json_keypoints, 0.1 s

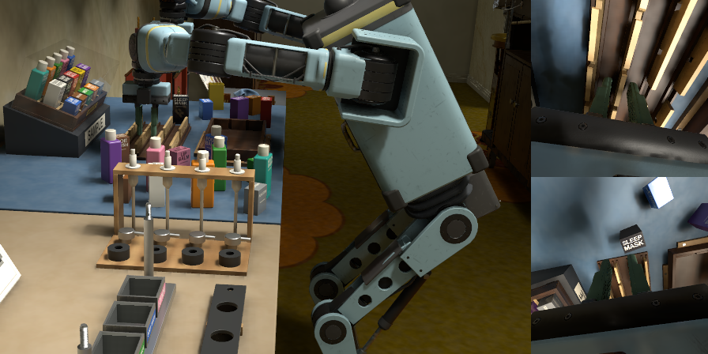R 556 -222 154, 1 -1 -100, -100 0 -1, 24. L 587 -12 31, 0 1 -100, -100 2 0, 24. Base. Camera 262 1824 525, 1 -95 -31, -100 -3 4
{"right": {"points": [554.5, -220.2, 274.4, 577.8, -221.7, 154.6, 533.7, -221.8, 154.2]}, "left": {"points": [586.4, -13.0, 150.8, 564.6, -11.9, 30.8, 608.6, -12.6, 30.9]}, "base": [0.0, 0.0, 0.000]}

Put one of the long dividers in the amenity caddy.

{"right": {"points": [554.5, -220.5, 274.4, 577.9, -221.8, 154.6, 533.7, -221.8, 154.2]}, "left": {"points": [586.4, -12.8, 150.8, 576.7, -12.0, 30.8, 596.7, -12.3, 30.8]}, "base": [0.0, 0.1, 0.000]}
